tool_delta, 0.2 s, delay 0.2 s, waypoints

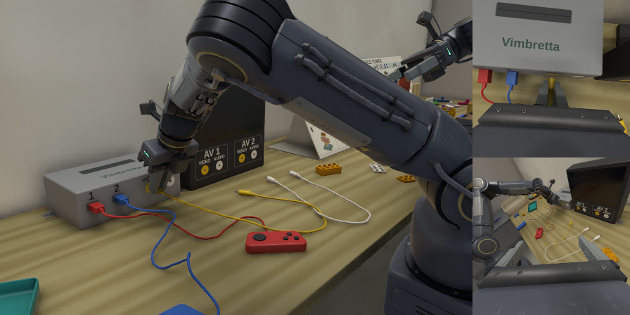R 348 95 892, -85 42 -32, -20 30 93, 110. L -165 310 794, -34 88 32, 68 0 73, 11. Camera 365, 0 29 96, 100 -1 0

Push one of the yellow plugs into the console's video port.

R500500500500500500500 L510500505501501500489
